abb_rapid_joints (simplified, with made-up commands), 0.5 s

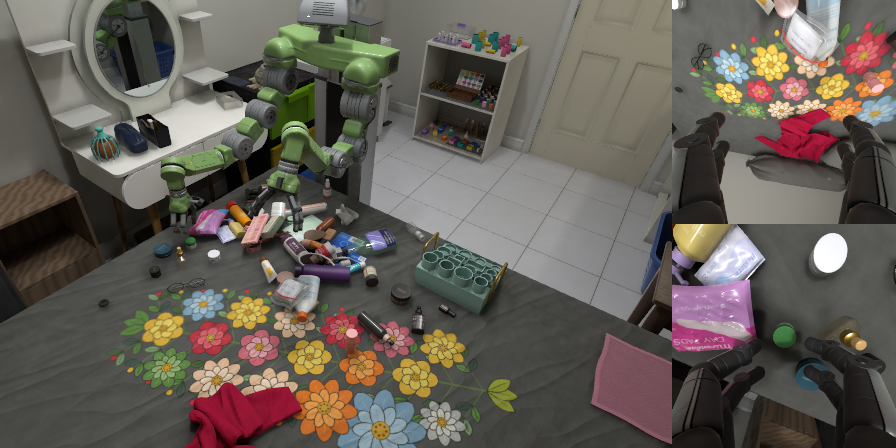R joints -3 49 1 53 133 130 105, 664 -172 103, -1 0 -100, 86 51 -1, 46, tips 18 -31 147, 18 31 147, -18 31 147, -18 -31 147. L joints 10 15 72 51 52 -137 -30, 646 297 352, 49 9 -87, -29 95 -7, 126, tips 18 74 147, 18 -74 147, -18 -74 147, -18 74 147. Torso joints 425. Base. Camera 1381 1053 1163, -64 -46 -62, -61 79 3
T_ROB_R: MoveAbsJ [-2.6,48.8,1.3,53.5,132.6,130.4,104.6], v10, fine, tool0;
T_ROB_R: g_MoveTo 45.6;
T_ROB_R: Set_thumb [18.4,-30.9,146.8];
T_ROB_R: Set_index [18.4,30.8,146.7];
T_ROB_R: Set_middle [-18.4,31.0,146.8];
T_ROB_R: Set_ring [-18.4,-31.2,146.6];
T_ROB_L: MoveAbsJ [10.0,14.7,71.5,50.9,51.5,-136.8,-30.4], v10, fine, tool0;
T_ROB_L: g_MoveTo 126.1;
T_ROB_L: Set_thumb [18.4,74.0,146.6];
T_ROB_L: Set_index [18.4,-74.1,146.5];
T_ROB_L: Set_middle [-18.4,-74.1,146.5];
T_ROB_L: Set_ring [-18.4,74.0,146.6];
Set_torso [425.0];
Set_base [0.0,0.0,0.0];

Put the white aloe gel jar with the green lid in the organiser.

T_ROB_R: MoveAbsJ [-2.6,49.0,-1.9,51.8,138.1,122.0,109.9], v40, fine, tool0;
T_ROB_R: g_MoveTo 45.7;
T_ROB_R: Set_thumb [18.4,-30.7,147.0];
T_ROB_R: Set_index [18.4,31.1,146.8];
T_ROB_R: Set_middle [-18.4,31.4,146.9];
T_ROB_R: Set_ring [-18.4,-31.6,146.6];
T_ROB_L: MoveAbsJ [10.0,14.7,71.5,50.9,51.5,-136.7,-30.5], v10, fine, tool0;
